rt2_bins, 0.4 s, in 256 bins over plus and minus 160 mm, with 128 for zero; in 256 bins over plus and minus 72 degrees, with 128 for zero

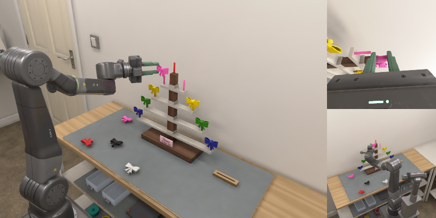R 633 -23 417, 86 -50 -3, 3 -2 100, 26. Base. Camera -160 -703 773, 69 55 -48, 63 -78 2

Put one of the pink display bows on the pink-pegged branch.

0 141 136 131 127 126 128 209 128 128 128
